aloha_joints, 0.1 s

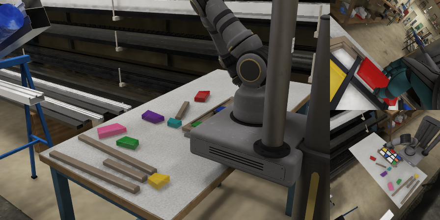R joints 1 43 -48 126 6 51 129, 174 -240 55, 0 1 -100, -100 2 0, 35, tips 12 14 104, 18 61 105, 3 62 105. Torso joints 581. Base. Camera -332 886 575, 59 -70 -39, -77 -63 -4
[0.012, 0.746, -0.837, 2.192, 0.100, 0.897, 2.249, 0.44, 0.012, 0.014, 0.104, 0.018, 0.061, 0.105, 0.003, 0.062, 0.105, 0.581, 0.000, 0.000, 0.000]

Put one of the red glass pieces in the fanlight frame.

[0.038, 0.786, -0.807, 2.179, 0.120, 0.876, 2.243, 0.25, 0.014, 0.028, 0.102, 0.018, 0.052, 0.103, 0.003, 0.057, 0.104, 0.581, 0.000, 0.000, 0.000]
